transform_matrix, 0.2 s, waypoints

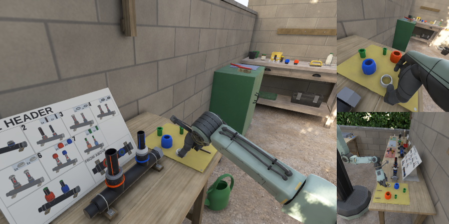R 636 -109 31, 40 10 -91, 24 -97 0, 31, tips 22 22 131, 22 91 133, 8 52 90, -13 48 80. Base. Camera 287 359 475, 63 -65 -43, -71 -70 2
matrix: 0.886 0.240 0.396 0.636 0.220 -0.971 0.095 -0.109 0.407 0.003 -0.913 0.031; gripper: 0.031; thumb: 0.022 0.022 0.131; index: 0.022 0.091 0.133; middle: 0.008 0.052 0.090; ring: -0.013 0.048 0.080
base: 0.000 0.000 0.000

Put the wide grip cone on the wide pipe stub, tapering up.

matrix: 0.886 0.240 0.396 0.646 0.221 -0.971 0.095 -0.106 0.407 0.003 -0.914 0.019; thumb: 0.022 0.021 0.131; middle: 0.008 0.052 0.089
